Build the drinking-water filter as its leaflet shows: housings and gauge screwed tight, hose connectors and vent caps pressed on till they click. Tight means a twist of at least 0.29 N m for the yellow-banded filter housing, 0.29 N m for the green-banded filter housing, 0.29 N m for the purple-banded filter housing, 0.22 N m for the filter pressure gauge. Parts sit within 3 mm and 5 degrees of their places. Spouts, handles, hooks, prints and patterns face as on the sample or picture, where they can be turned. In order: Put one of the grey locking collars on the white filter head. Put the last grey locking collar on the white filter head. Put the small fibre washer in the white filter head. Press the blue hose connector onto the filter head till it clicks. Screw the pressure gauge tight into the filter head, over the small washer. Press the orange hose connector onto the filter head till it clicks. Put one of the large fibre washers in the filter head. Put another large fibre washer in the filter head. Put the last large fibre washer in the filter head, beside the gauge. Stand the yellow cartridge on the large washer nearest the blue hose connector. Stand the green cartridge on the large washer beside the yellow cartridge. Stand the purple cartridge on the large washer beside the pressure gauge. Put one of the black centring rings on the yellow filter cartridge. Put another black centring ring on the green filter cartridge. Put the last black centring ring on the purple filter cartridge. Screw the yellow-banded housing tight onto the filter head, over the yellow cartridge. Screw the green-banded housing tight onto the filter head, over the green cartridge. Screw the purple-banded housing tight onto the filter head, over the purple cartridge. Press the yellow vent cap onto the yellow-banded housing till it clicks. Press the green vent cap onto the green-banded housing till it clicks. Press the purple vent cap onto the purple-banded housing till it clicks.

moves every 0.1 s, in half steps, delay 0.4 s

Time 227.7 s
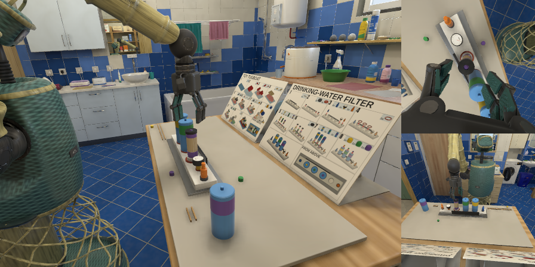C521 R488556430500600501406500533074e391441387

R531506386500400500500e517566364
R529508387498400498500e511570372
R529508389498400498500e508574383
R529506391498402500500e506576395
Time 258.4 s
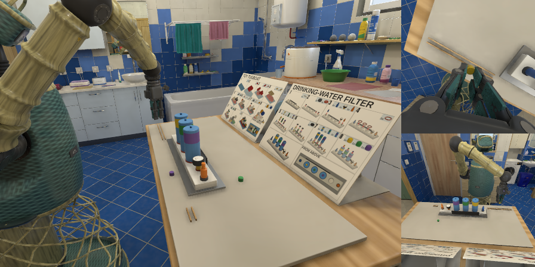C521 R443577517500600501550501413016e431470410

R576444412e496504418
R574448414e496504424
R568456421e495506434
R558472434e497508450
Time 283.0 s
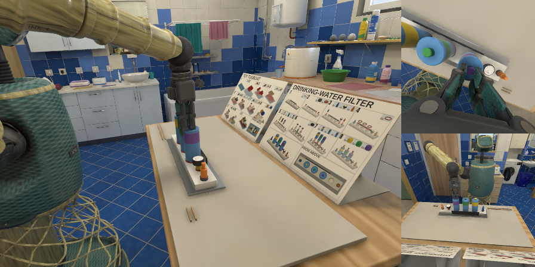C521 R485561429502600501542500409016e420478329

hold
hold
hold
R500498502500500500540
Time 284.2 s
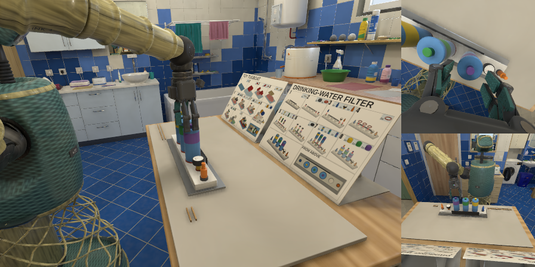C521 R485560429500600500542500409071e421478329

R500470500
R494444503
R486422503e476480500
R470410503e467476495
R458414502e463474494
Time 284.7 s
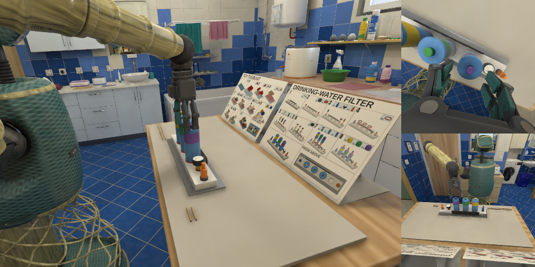C521 R485559429500600500542500409070e421478329

R454428505e465476495
R460446506e472480497
R472466505e482486498
R482480502e490492499
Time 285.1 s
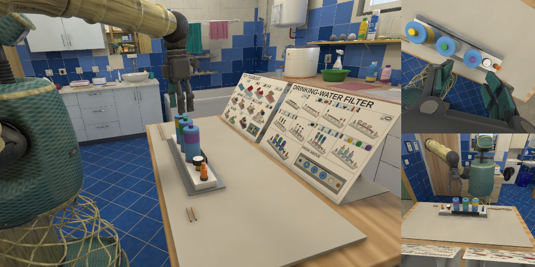C521 R481542429501600500542500409070e415473329

R492492501
hold
R500500502
hold
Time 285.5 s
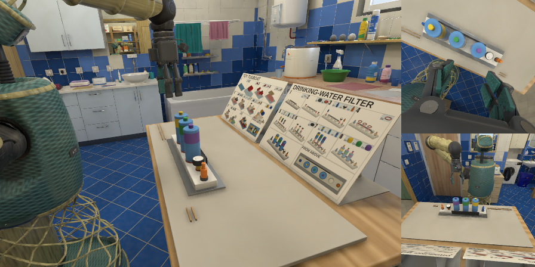C521 R473532430501600500542500409070e409469328

hold
hold
hold
hold
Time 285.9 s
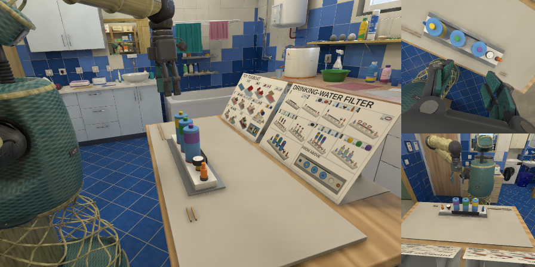C521 R473531430500600500542500409070e408469328

hold
hold
hold
hold
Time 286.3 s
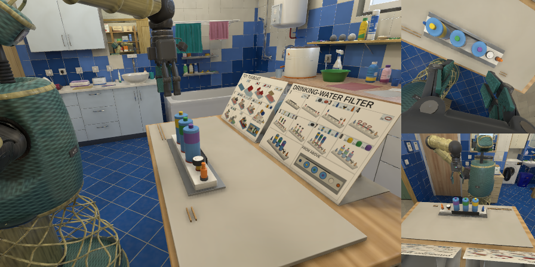C521 R473531430500600500542500409070e408469328

hold
hold
hold
hold
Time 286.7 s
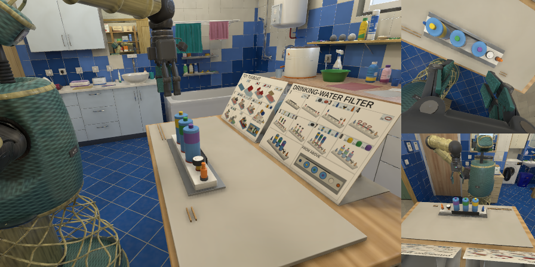C521 R473531430500600500542500409070e408469328

done
